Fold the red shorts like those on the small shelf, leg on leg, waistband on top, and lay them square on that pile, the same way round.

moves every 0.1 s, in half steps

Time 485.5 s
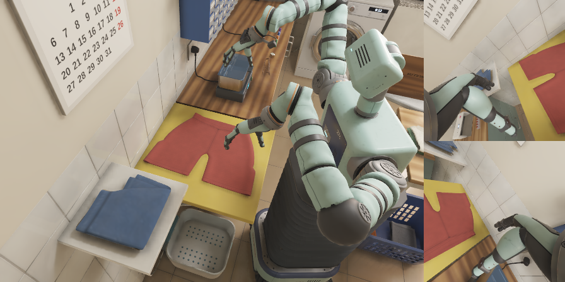C549 R537661493500600500400500498081t513490603i518589604m503590605e625612530 L534657388500600500600500502081t513510603i518411604m503411605e572626316

R502496499 L502498499
R504492499 L504492499
R506482498e502484499 L504480499e514472500
R506466498e503466498 L506466498e524450500
R507454500501500502500e502454496 L508454497501500502500e524442500
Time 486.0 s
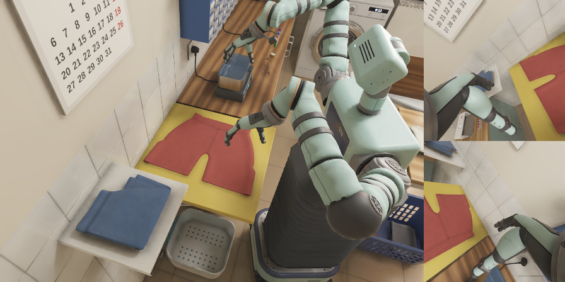C549 R537656493500600500400500498081t513490603i518589604m503590605e626609529 L534652388500600500600500502081t513510603i518411604m503411605e575620316

R507448500e502452496 L506448498e521444503
R503448498e501452494 L502450499e518446505
R500458500e498454494 L499458498e512454504
R500462500e499454496 L499462498e509458503
R499460498e501454494 L502460499e509456503
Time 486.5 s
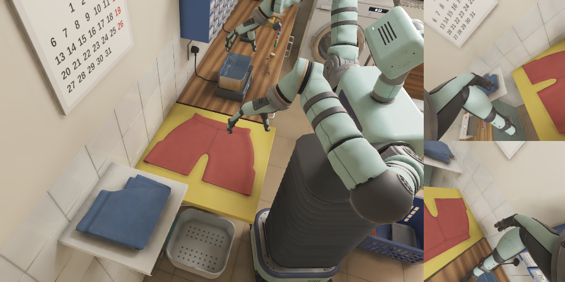C549 R537643494500600500400500498081t513490603i518589604m503590605e627596528 L534639388500600500600500502081t513510603i518411604m503411605e580606317

R502458499e501456494 L502458499e509456503
R503458498e501456497 L502460499e509458503
R503460498e499456496 L503462498e507456503
R502460499e499454496 L502460499e507456503
R502460499e499454496 L502460499e507456503
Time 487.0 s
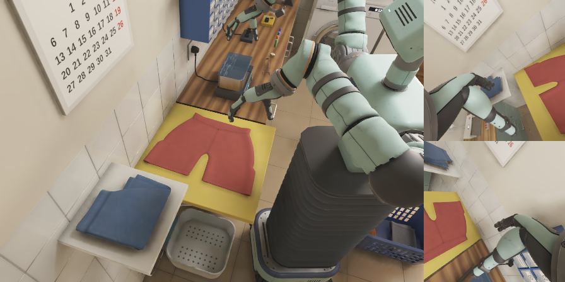C549 R537633493500600500400500498081t513490603i518589604m503590605e627584527 L534628388500600500600500502081t513510603i518411604m503411605e582593317

R500460500e499454496 L502460499e507454503
R500464500e498456497 L500464500e507456503
R502472499e496458498 L501472497e504460502
R502484499e494474499 Le503478501
R502494499 L502496499
